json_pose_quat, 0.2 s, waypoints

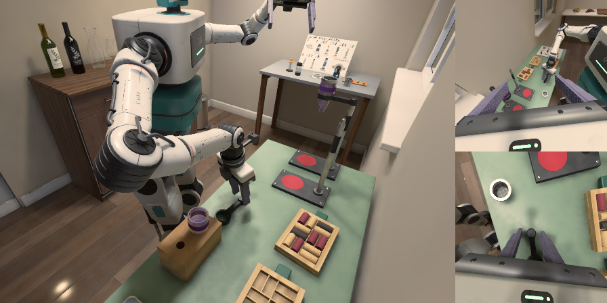R 329 -234 814, 18 16 -97, 65 -76 0, 48. L 435 109 1284, 4 -83 -56, -100 -8 4, 128. Base. Camera 329 -816 1390, -7 82 -57, 99 12 5
{"right": {"position": [0.329, -0.234, 0.814], "rotation": [0.045, -0.930, -0.346, -0.114], "gripper": 0.048}, "left": {"position": [0.435, 0.109, 1.284], "rotation": [0.333, 0.654, -0.591, 0.334], "gripper": 0.128}, "base": [0.000, 0.000, 0.000]}

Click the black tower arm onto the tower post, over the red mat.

{"right": {"position": [0.331, -0.234, 0.800]}}
